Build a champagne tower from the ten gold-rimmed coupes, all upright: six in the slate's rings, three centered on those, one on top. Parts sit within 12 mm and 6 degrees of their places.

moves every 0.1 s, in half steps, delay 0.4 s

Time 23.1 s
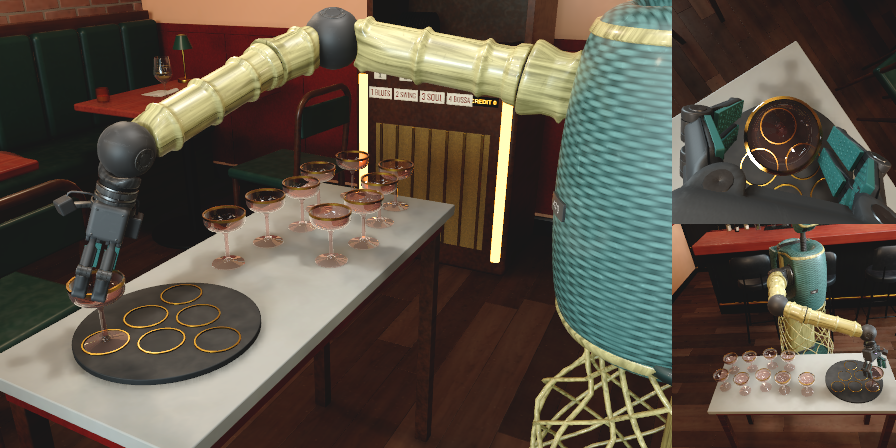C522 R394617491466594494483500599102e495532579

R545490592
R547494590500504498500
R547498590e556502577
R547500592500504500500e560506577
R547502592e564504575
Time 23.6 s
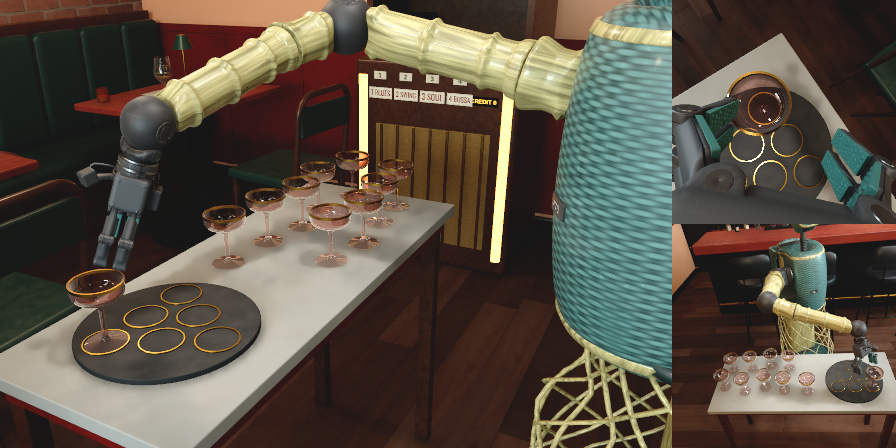C522 R402611507465593495484500599112e505528596

R547502592500504500500e566504571
R547502590e567504567
R547502590500504500500e569510565
R547504590
R547510590502504500500
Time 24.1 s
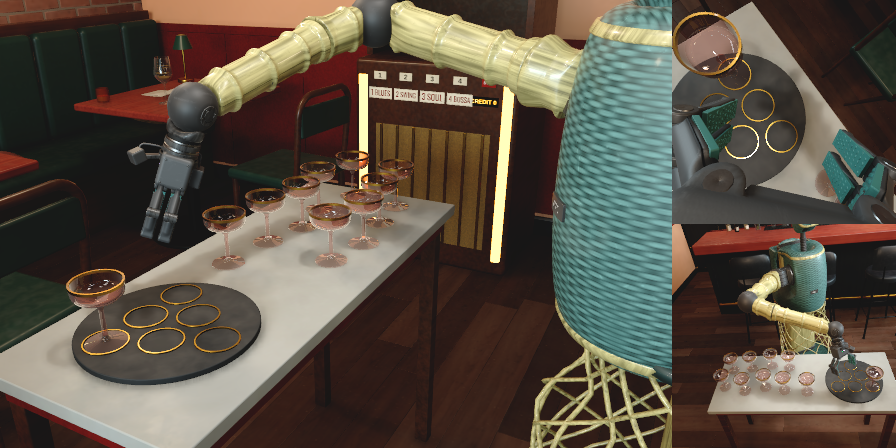C522 R415611532464593495487500599112e522528617

R544512588
R542514584
R538518572
R531522557
R518524535
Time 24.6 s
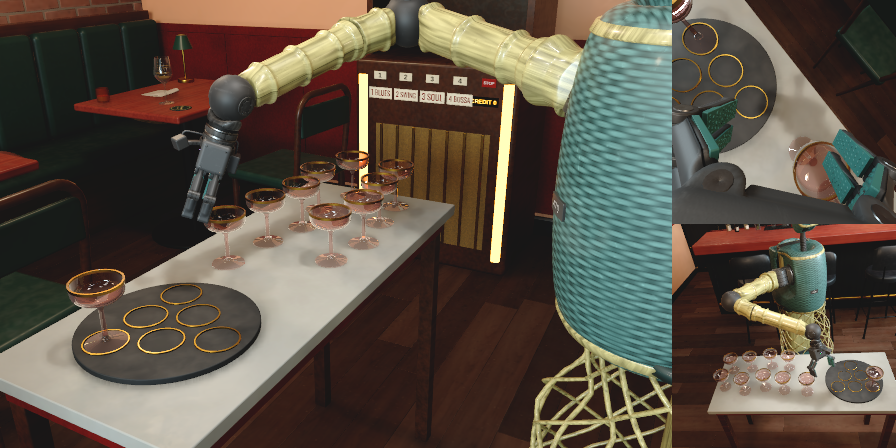C522 R428612557463593497491500600112e542531634

R509522518
R504512506
hold
hold
hold
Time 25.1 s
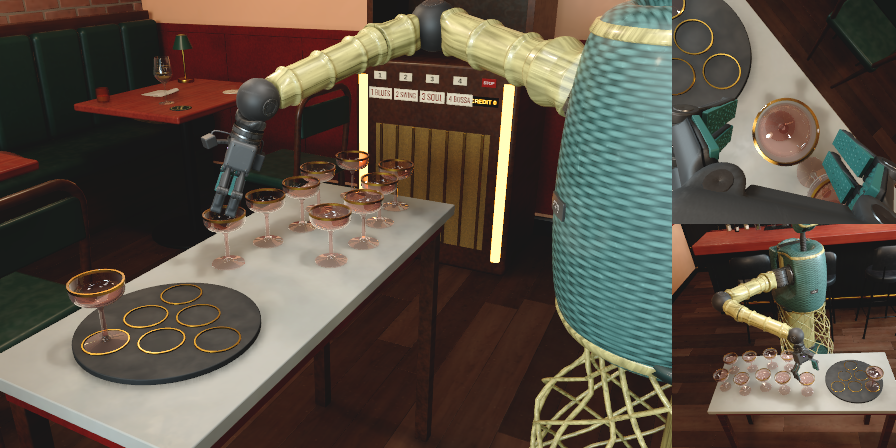C522 R436618573464593497491500600112e553535641

hold
hold
hold
R498498498
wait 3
R500502498
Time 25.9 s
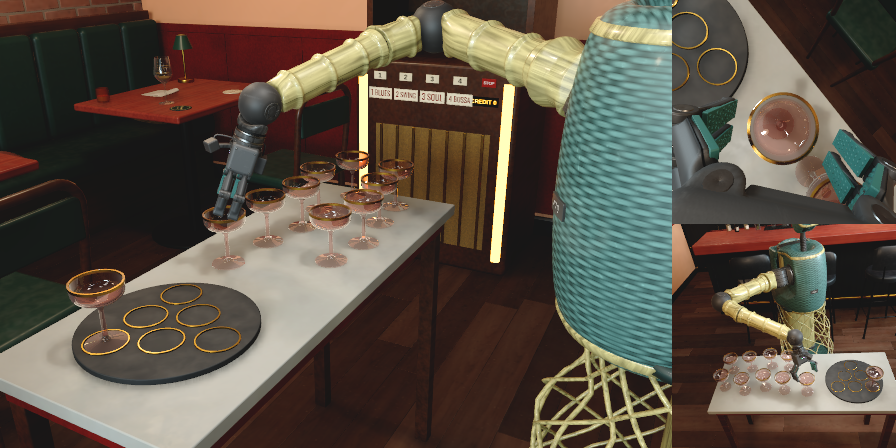C522 R436619574464593497491500600112e553535641

R500506498
R498510498
R498510500500500500495e500512502
R498510500
R498510498
R496510496500500500492
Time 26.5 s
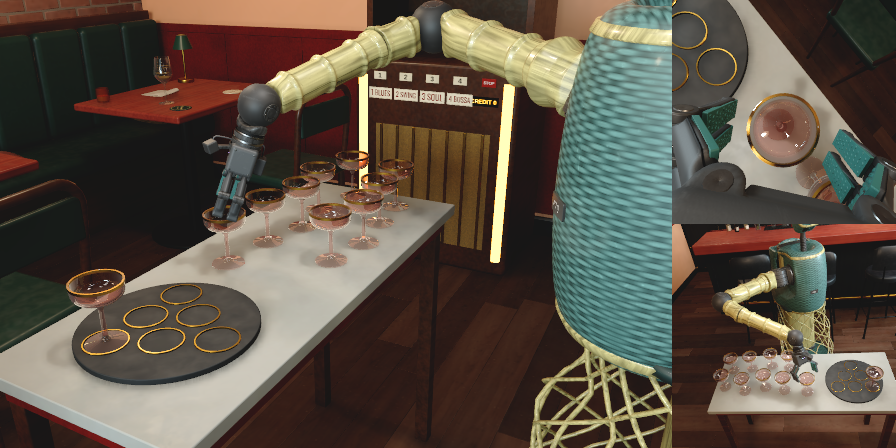C522 R435620573464593497491499600112e552536641

R498510498
R498510500
R498510500
R498508498
R498504498
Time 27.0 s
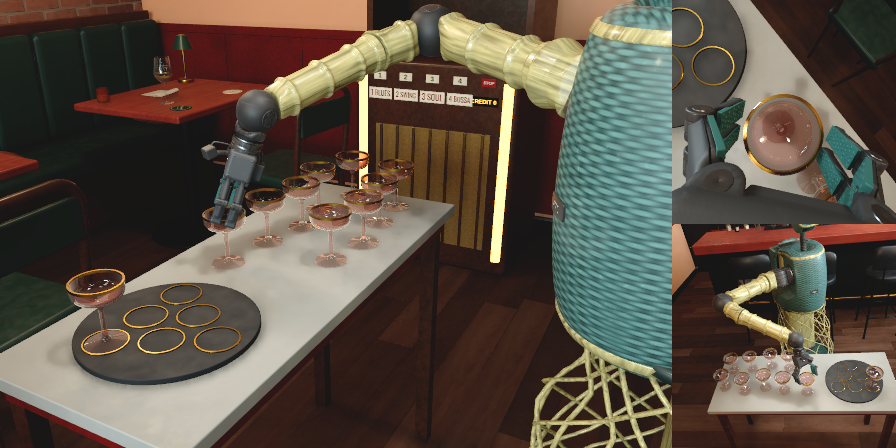C522 R434623573464593497491500600099e551538640

hold
hold
R502500500500500500487
hold
hold
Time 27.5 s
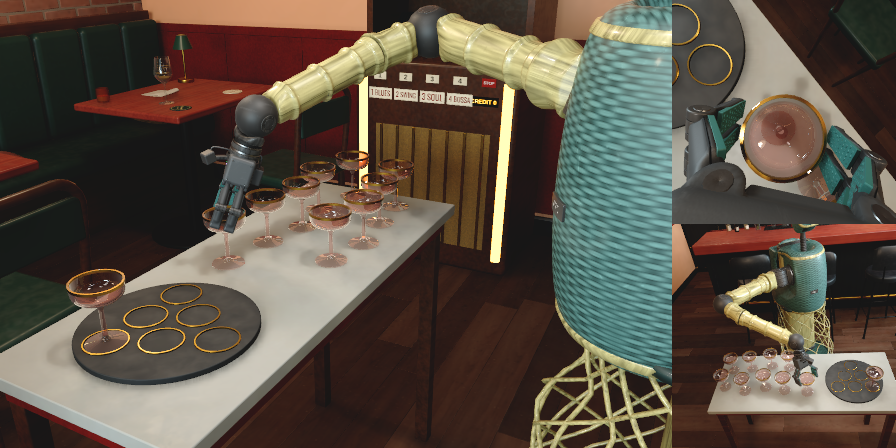C522 R434625573464593497491500600099e550538640

R500498498500500500497
hold
R500498498500500500496
hold
hold
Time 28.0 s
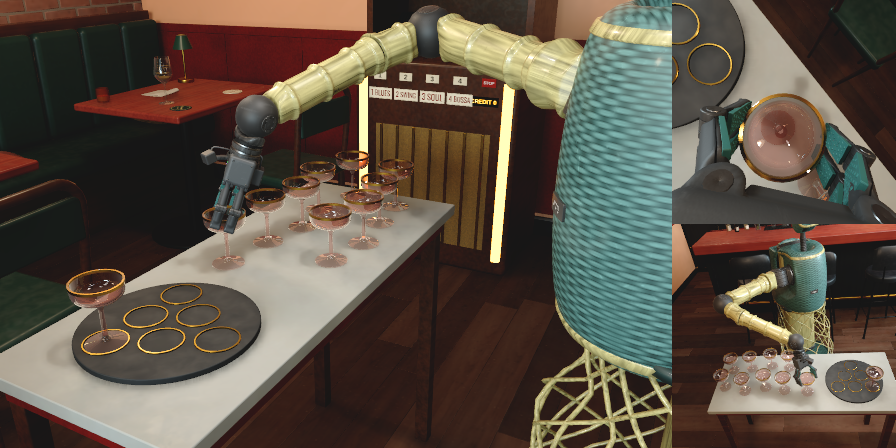C522 R434625573464593497491500600088e550538640

R500486500
R500474498
R495466486
R488464469
R477468445500492500500
R466474424500482500500
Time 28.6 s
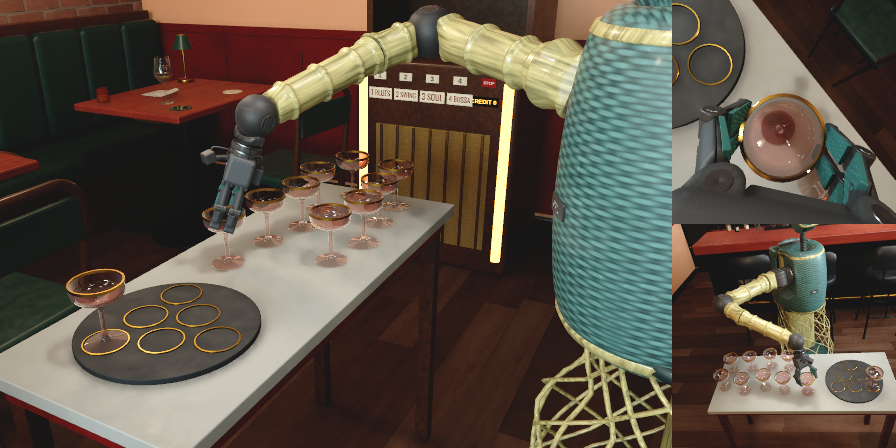C522 R434623573464593497491500600088e551537640

R462480414500474500500
R461486410500468502500
R463492410500464502500e442504459
R463496412500464500500
R459498412498464500500
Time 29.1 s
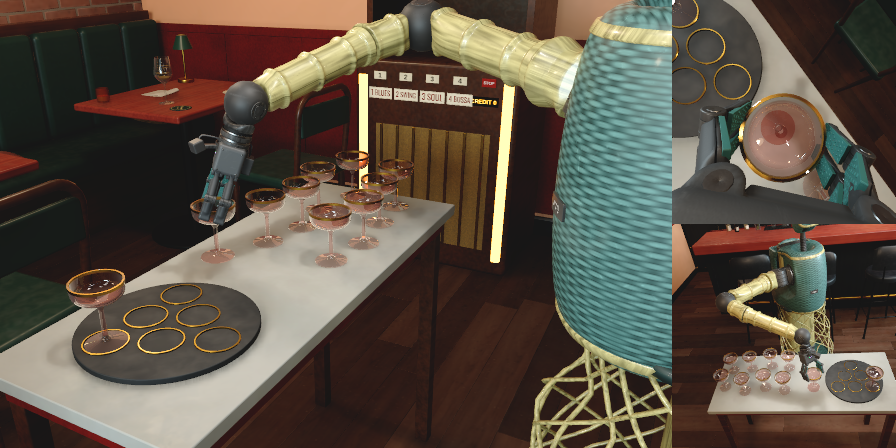C522 R428616560465593494482500598088e540532633

R459500410498466500500
R459504408500474502500
R457508408500482502500
R460512418
R467512434
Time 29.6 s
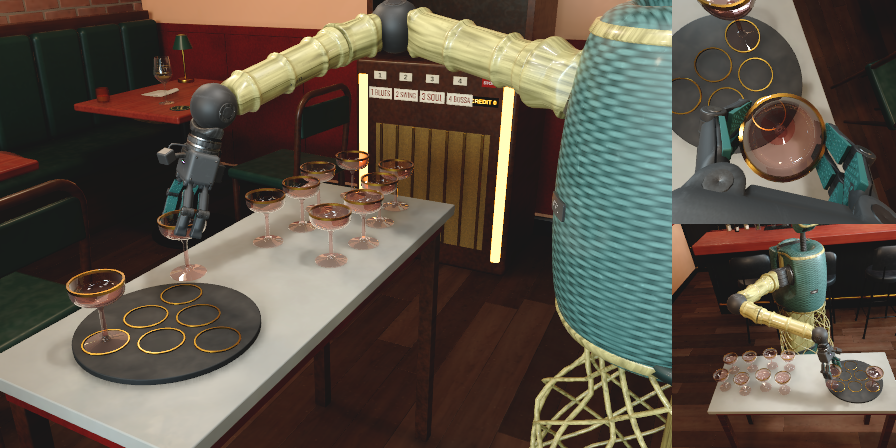C522 R417615536469593482450500587088e523533620

R478510455
R487506473
R493502488
hold
R502498500500498500500
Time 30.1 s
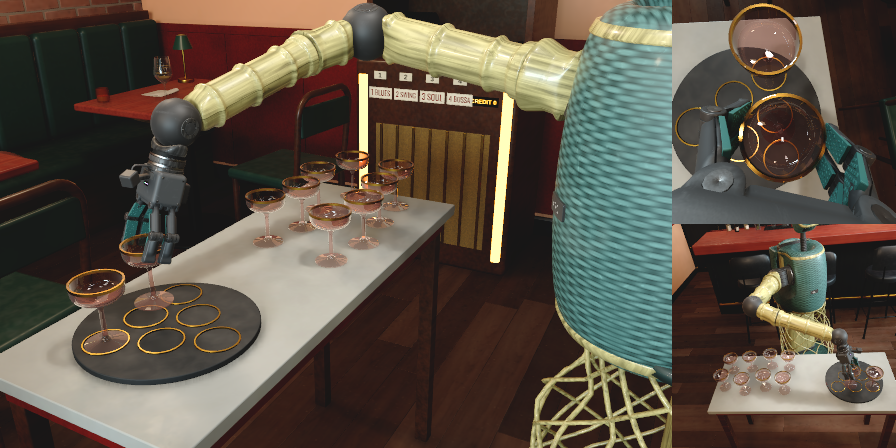C522 R407618514471593479441500581088e509534604

hold
hold
hold
hold
hold
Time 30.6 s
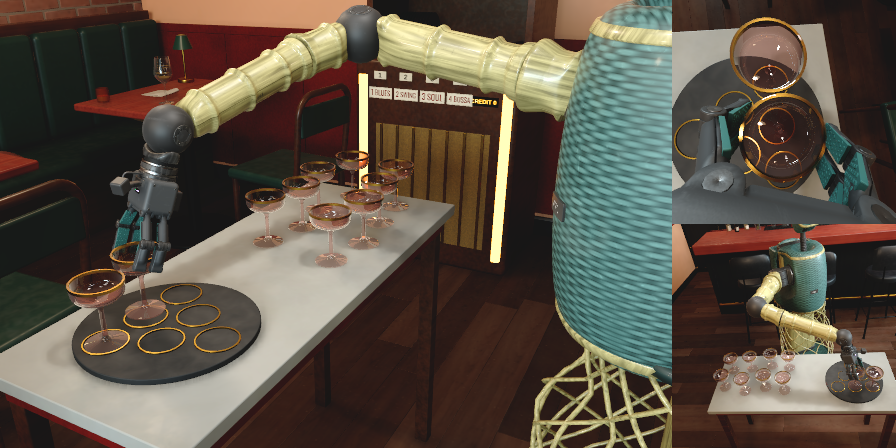C522 R406619512471593478441500580088e508535603

R502498500
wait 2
R500498500
hold
R500500498
R500504496
R500508494
R500510496
R500510498
R500508498
R500506498
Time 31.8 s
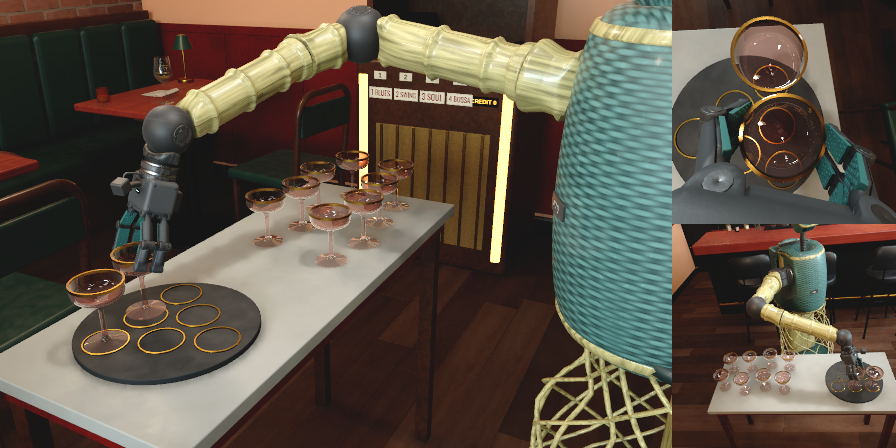C522 R406620512471593478441500580088e508535603

hold
hold
R502498500500500500514
R500500500
hold
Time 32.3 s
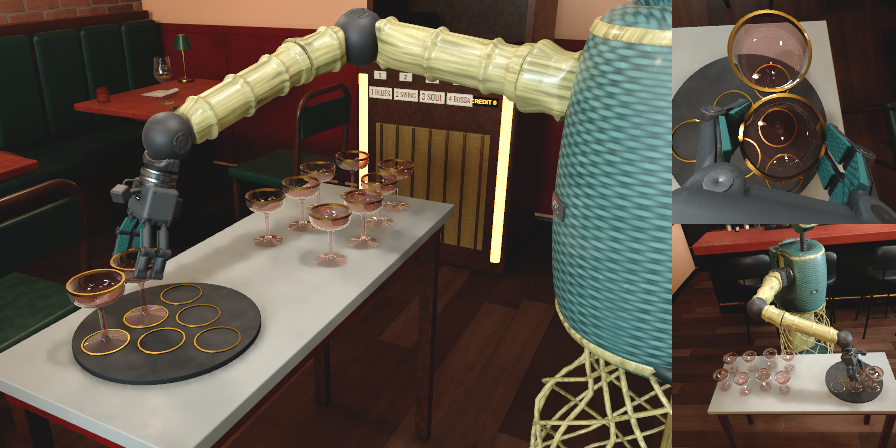C522 R405622511471593478441500580088e508536602

hold
hold
hold
R502488500e502502504
R502474500
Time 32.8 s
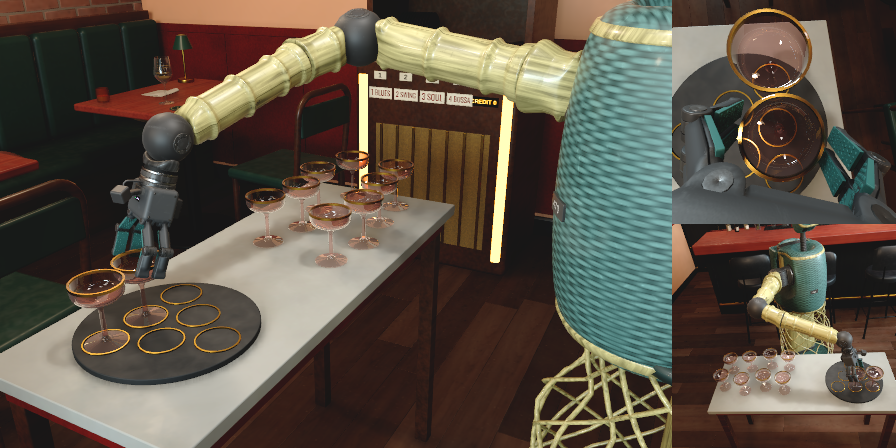C522 R405622511471593478441500580102e508536602

R504464500
R508460502
R521466513
R539474528500502500500
R560484545500504500500
R575486554500506500510
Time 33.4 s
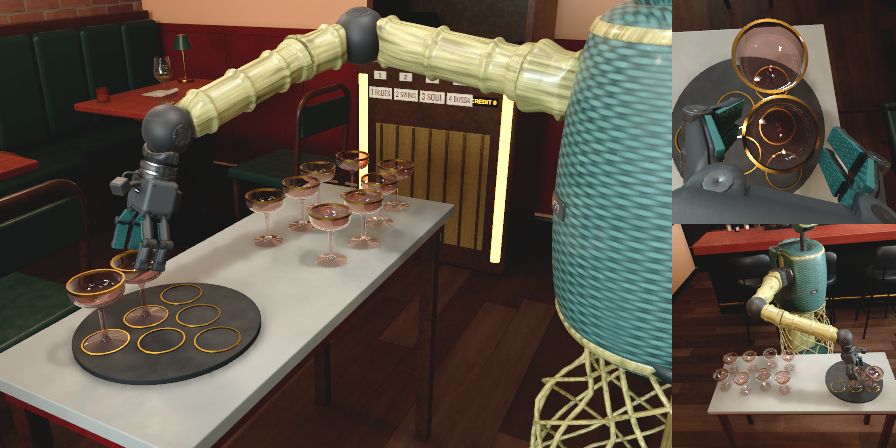C522 R406615512471593478441500580102e509534604

R583492560500508498500
R585494560500512498500
R587498560502516498500e573498562
R587500562502518496500e575504560
R585502562500518496500e579510560
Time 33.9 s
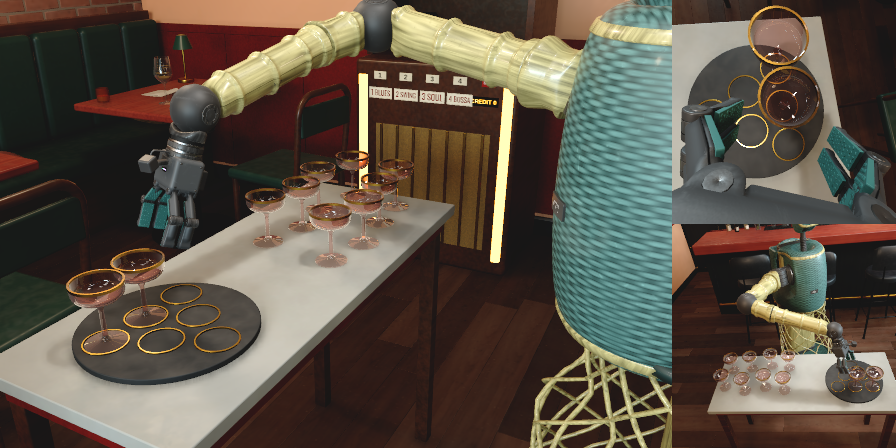C522 R421611522469593479444500583110e523530619

R585500562500518498500
R585502562502518498500
R587504562502518496500
R585504560502518496500
R585506562502518496500
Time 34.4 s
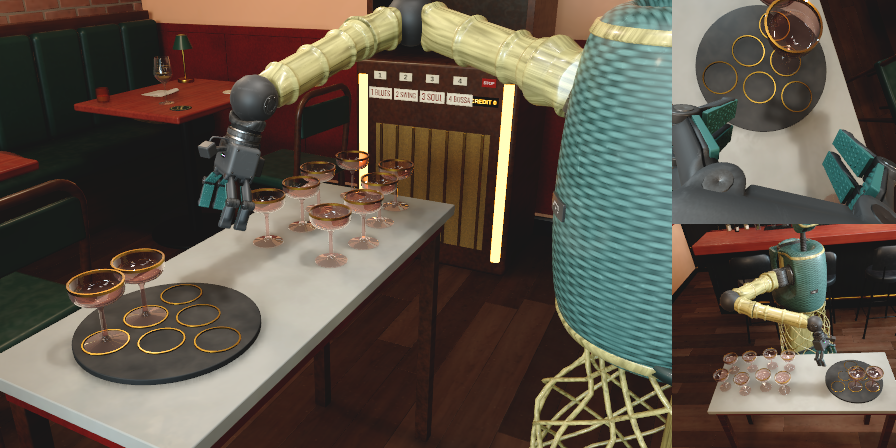C522 R446610541467593485459500591112e545531636

R585508562500518498500
R587510562500516498500
R585512560502512498500
R583516558502510496500
R571522550
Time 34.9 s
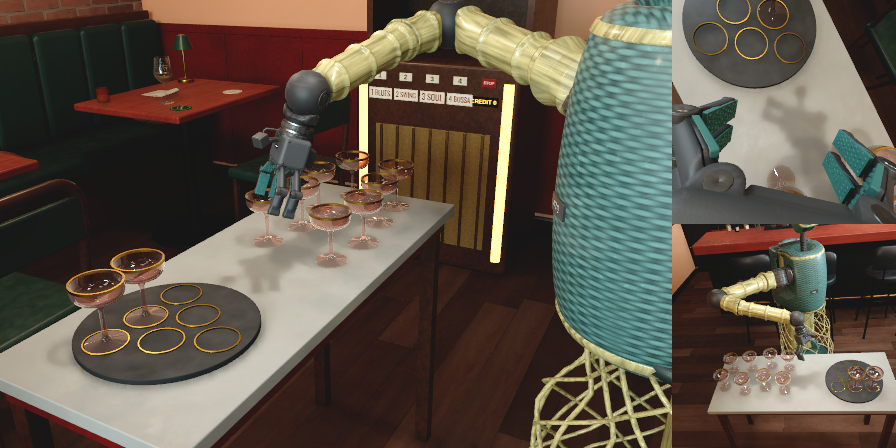C522 R467611556467594491473500596112e570536649

R556524539500502498500
R535524524
R519520513
R506512504
R502504500
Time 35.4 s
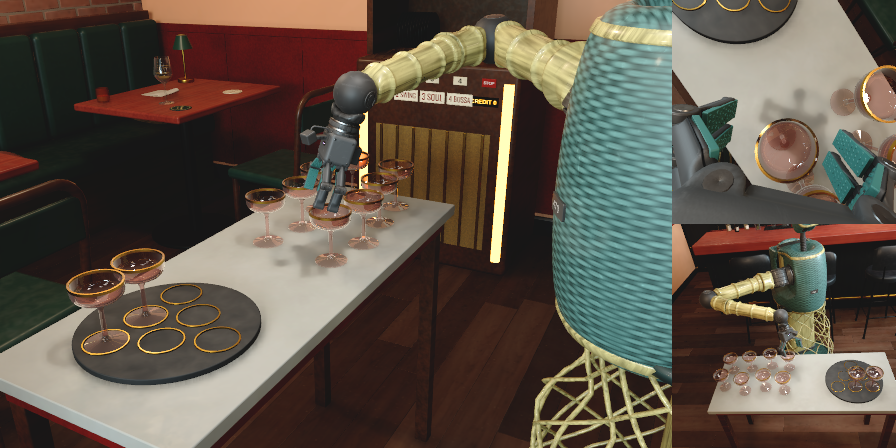C522 R490616572467594493481500598112e597548656

hold
hold
hold
hold
hold
